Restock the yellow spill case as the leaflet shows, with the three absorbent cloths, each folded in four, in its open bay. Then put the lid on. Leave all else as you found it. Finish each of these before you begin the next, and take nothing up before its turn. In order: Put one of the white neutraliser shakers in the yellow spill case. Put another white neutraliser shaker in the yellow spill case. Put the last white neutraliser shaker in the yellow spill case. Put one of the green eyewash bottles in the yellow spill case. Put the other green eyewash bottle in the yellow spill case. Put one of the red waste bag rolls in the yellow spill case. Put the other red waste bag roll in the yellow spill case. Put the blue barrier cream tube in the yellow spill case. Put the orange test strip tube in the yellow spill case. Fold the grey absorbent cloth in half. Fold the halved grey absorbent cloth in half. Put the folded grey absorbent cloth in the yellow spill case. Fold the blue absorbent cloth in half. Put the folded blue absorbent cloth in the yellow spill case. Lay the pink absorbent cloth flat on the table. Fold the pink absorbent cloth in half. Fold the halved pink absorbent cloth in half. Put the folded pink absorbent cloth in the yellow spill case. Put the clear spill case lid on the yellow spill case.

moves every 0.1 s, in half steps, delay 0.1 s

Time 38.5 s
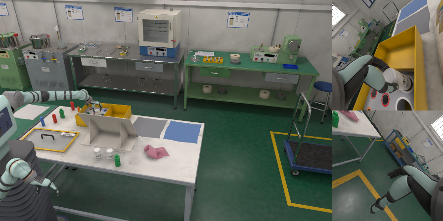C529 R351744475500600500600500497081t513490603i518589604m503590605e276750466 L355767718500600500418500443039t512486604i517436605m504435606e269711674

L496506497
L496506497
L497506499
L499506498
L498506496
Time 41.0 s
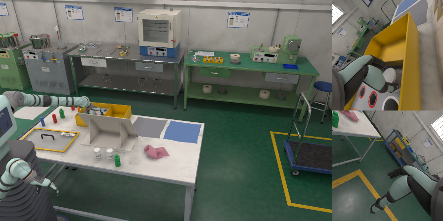C529 R351744475500600500600500497081t513490603i518589604m503590605e276750466 L355782718500600500418500443039t513486604i517436605m503435605e274718670

hold
L497502499
hold
L499496498
hold
hold
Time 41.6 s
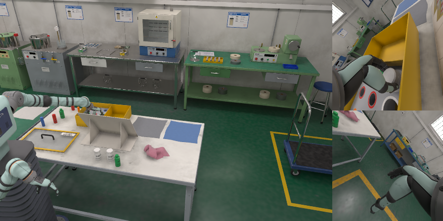C529 R351745475500600500600500497081t513490603i518589604m503590605e276750466 L355782718500600500418500443039t513486604i517436605m503435605e274718670

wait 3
Lt501485498i500509499m500505499
Lt500495500i500503500m500502500
Lt500501500i500499500m500499500
Lt500501500i500499500m500499500
Lt500502500i500498500m500498500
Lt500502500i500498500m500498500
Lt500505500i500494500m500494500
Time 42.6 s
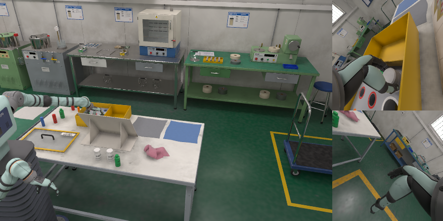C529 R351745475500600500600500497081t513490603i518589604m503590605e276750466 L355782718500600500418500443044t513489605i518433606m503433606e274718669

Lt500505500
L496494497
Lt500502500
hold
hold
L499482498
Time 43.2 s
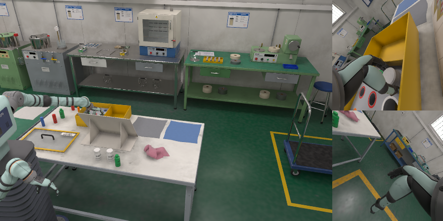C529 R351744475500600500600500497081t513490603i518589604m503590605e276750466 L355782718500600500418500443054t513494605i518428606m503428606e274718670

L500466500
L499452498
L492444497t500502500i500498500m500498500
L464444490
L436448482t500503500i500497500m500497500
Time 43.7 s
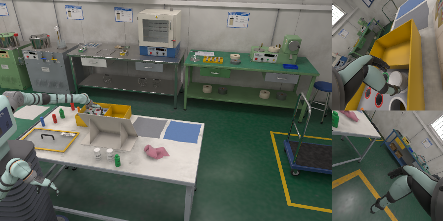C529 R351745475500600500600500497081t513490603i518589604m503590605e276750466 L353772717500600500418500443055t513495605i518427606m503427606e266712674

L421464474
L416478467
L413488462
L416496458
L421498451
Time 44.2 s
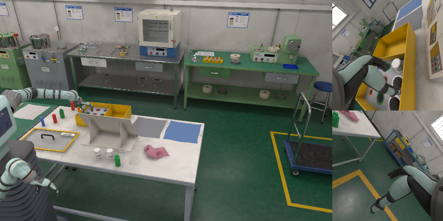C529 R351744475500600500600500497081t513490603i518589604m503590605e276750466 L332765709500600501418501443060t513497605i518425606m503425606e241703676

L426498447
L438498441
L451502435e443512474
L462508430e453524472
L467510423
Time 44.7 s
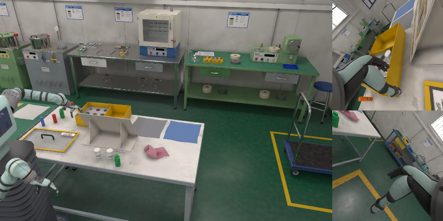C529 R351744475500600500600500497081t513490603i518589604m503590605e276750466 L315766693500600501418501443060t513497605i518425606m503425606e223705669

L472514418
L475516415
L481512414
L486508416
L498506412
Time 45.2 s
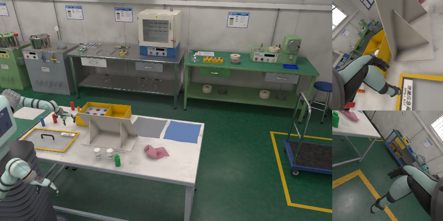C529 R351744475500600500600500497081t513490603i518589604m503590605e276750466 L308770670500600501418500443060t513497605i518425606m503425606e216714660

L510504409
L522502412
L529500417
L536498427498504501500
L540496436498506501500
